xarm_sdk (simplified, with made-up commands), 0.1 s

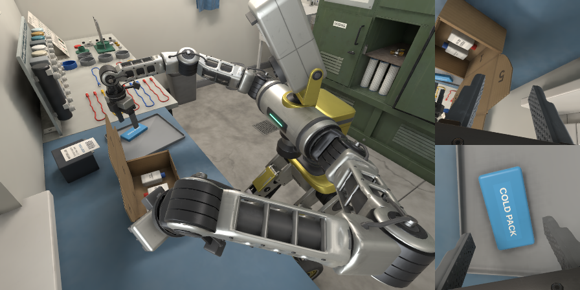R 572 -365 870, -7 -5 -100, -61 80 0, 77. L 530 240 1018, 31 -56 -77, 87 50 -1, 50. Base. Camera 495 536 1428, -25 -72 -64, -94 34 -2
right.set_servo_cartesian([571.5, -365.4, 870.3, 179.9, -4.8, -142.7])
right.set_gripper_position(596)
left.set_servo_cartesian([530.3, 239.8, 1017.6, -179.3, 39.6, 120.1])
left.set_gripper_position(388)
base.move(0.0, 0.0, 0.0)

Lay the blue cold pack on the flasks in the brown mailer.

right.set_servo_cartesian([572.1, -364.9, 870.5, 179.9, -4.8, -142.6])
base.move(-0.1, 0.0, 0.0)
